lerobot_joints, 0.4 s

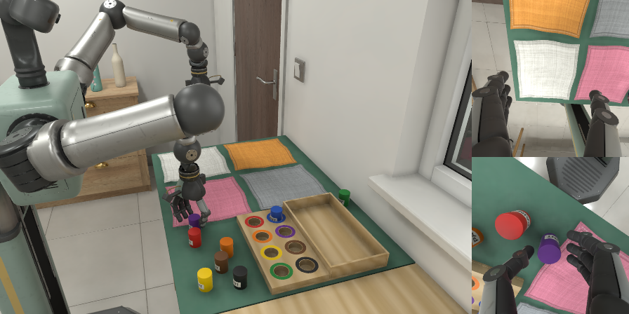R joints 108 17 -117 121 -63 4 65, 401 -59 45, -1 0 -100, -57 82 0, 53, tips 0 -36 145, 23 35 147, 0 34 146, -23 35 146. L joints -36 136 36 102 -71 32 -134, 520 356 227, 0 0 -100, 0 -100 0, 126, tips 0 76 145, 23 -74 147, 0 -74 147, -23 -74 147. Torso joints 677. Base. Camera 298 -966 721, 23 86 -46, 96 -27 -2
{"right_j1.pos": 108.0, "right_j2.pos": 17.5, "right_j3.pos": -117.5, "right_j4.pos": 120.9, "right_j5.pos": -62.7, "right_j6.pos": 4.2, "right_j7.pos": 65.2, "right_grip.pos": 42, "right_thumb_x.pos": 0.0, "right_thumb_y.pos": -36.3, "right_thumb_z.pos": 144.9, "right_index_x.pos": 23.0, "right_index_y.pos": 34.8, "right_index_z.pos": 146.6, "right_middle_x.pos": 0.0, "right_middle_y.pos": 34.4, "right_middle_z.pos": 146.5, "right_ring_x.pos": -23.0, "right_ring_y.pos": 34.9, "right_ring_z.pos": 146.1, "left_j1.pos": -36.5, "left_j2.pos": 136.1, "left_j3.pos": 35.7, "left_j4.pos": 102.0, "left_j5.pos": -70.9, "left_j6.pos": 32.2, "left_j7.pos": -134.2, "left_grip.pos": 100, "left_thumb_x.pos": 0.0, "left_thumb_y.pos": 75.7, "left_thumb_z.pos": 144.9, "left_index_x.pos": 23.0, "left_index_y.pos": -74.1, "left_index_z.pos": 146.5, "left_middle_x.pos": 0.0, "left_middle_y.pos": -74.1, "left_middle_z.pos": 146.5, "left_ring_x.pos": -23.0, "left_ring_y.pos": -74.1, "left_ring_z.pos": 146.5, "t1.pos": 676.8, "forward.pos": 0.0, "left.pos": 0.0, "turn_left.pos": 0.0}

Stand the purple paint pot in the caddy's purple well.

{"right_j1.pos": 107.9, "right_j2.pos": 17.3, "right_j3.pos": -117.5, "right_j4.pos": 120.8, "right_j5.pos": -62.7, "right_j6.pos": 4.1, "right_j7.pos": 65.3, "right_grip.pos": 36, "right_thumb_x.pos": 0.0, "right_thumb_y.pos": -31.3, "right_thumb_z.pos": 144.9, "right_index_x.pos": 23.0, "right_index_y.pos": 29.8, "right_index_z.pos": 146.6, "right_middle_x.pos": 0.0, "right_middle_y.pos": 29.4, "right_middle_z.pos": 146.5, "right_ring_x.pos": -23.0, "right_ring_y.pos": 30.9, "right_ring_z.pos": 146.1, "left_j1.pos": -36.5, "left_j2.pos": 136.1, "left_j3.pos": 35.7, "left_j4.pos": 102.0, "left_j5.pos": -70.9, "left_j6.pos": 32.2, "left_j7.pos": -134.2, "left_grip.pos": 100, "left_thumb_x.pos": 0.0, "left_thumb_y.pos": 75.7, "left_thumb_z.pos": 144.9, "left_index_x.pos": 23.0, "left_index_y.pos": -74.1, "left_index_z.pos": 146.5, "left_middle_x.pos": 0.0, "left_middle_y.pos": -74.1, "left_middle_z.pos": 146.5, "left_ring_x.pos": -23.0, "left_ring_y.pos": -74.1, "left_ring_z.pos": 146.5, "t1.pos": 676.8, "forward.pos": 0.0, "left.pos": 0.0, "turn_left.pos": 0.0}
